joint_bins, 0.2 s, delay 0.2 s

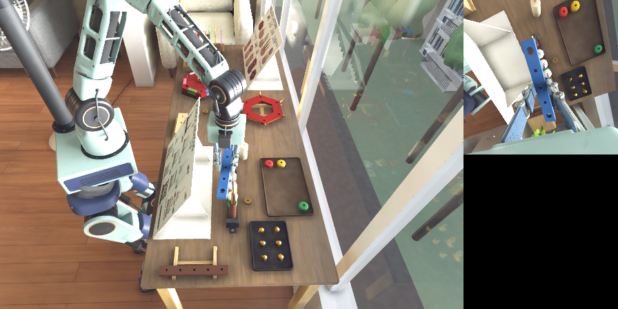R joints -14 24 -63 115 26 57 -123, 353 -253 244, 0 1 -100, 87 -48 -1, 28. Torso joints 374. Base. Camera 140 -758 921, 27 60 -75, 92 -39 2

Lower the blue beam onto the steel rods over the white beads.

127 127 130 130 127 126 126 30 128 128 128 128
